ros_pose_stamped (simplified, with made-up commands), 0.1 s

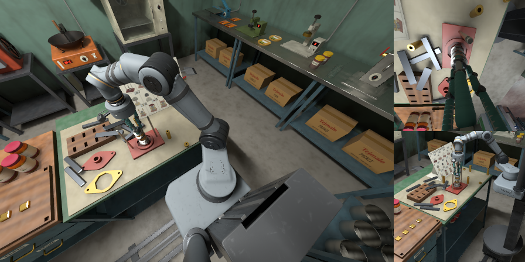R 506 175 174, 0 0 -100, -65 -76 0, 35. Base. Camera -1 129 746, 46 -31 -83, -56 -83 0
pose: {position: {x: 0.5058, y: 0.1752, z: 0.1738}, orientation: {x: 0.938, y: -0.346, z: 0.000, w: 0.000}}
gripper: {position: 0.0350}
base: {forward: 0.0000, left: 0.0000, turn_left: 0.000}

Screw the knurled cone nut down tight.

pose: {position: {x: 0.5053, y: 0.1757, z: 0.1739}, orientation: {x: 0.836, y: -0.548, z: 0.000, w: 0.000}}
gripper: {position: 0.0262}
base: {forward: 0.0000, left: 0.0002, turn_left: 0.000}
